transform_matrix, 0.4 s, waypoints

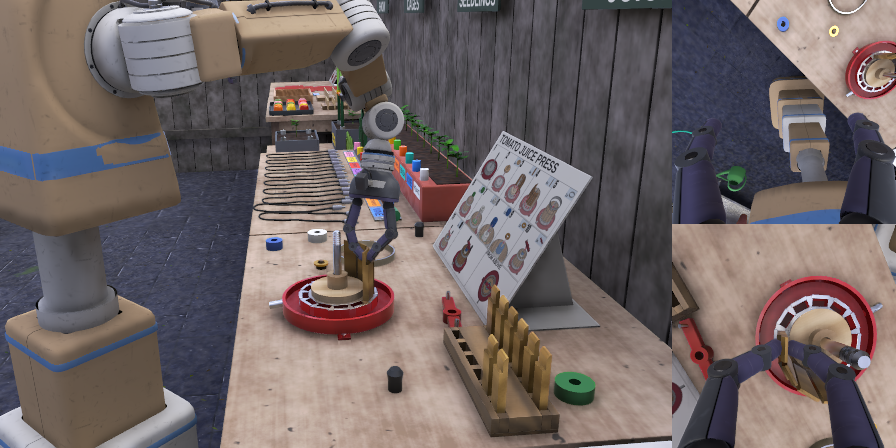R 400 -299 125, -30 -7 -95, -27 96 1, 0, tips 0 -9 145, 0 8 146. L 396 104 422, 0 0 -100, 0 -100 0, 126, tips 0 75 146, 0 -74 147. Base. Camera -453 -960 533, 72 62 -31, 65 -76 -2
right matrix: -0.915 -0.266 -0.304 0.400 -0.256 0.964 -0.073 -0.299 0.313 0.011 -0.950 0.125; gripper: 0.000; thumb: 0.000 -0.009 0.145; index: 0.000 0.008 0.146
left matrix: 1.000 -0.001 -0.002 0.396 -0.001 -1.000 0.002 0.104 -0.002 -0.002 -1.000 0.422; gripper: 0.126; thumb: 0.000 0.075 0.146; index: 0.000 -0.074 0.147
base: 0.000 0.000 0.000

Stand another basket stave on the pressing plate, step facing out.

right matrix: -0.915 -0.266 -0.304 0.400 -0.256 0.964 -0.073 -0.299 0.312 0.010 -0.950 0.119; gripper: 0.001; thumb: 0.000 -0.011 0.145; index: 0.000 0.011 0.146
left matrix: 1.000 -0.001 -0.001 0.396 -0.001 -1.000 0.001 0.104 -0.001 -0.001 -1.000 0.422
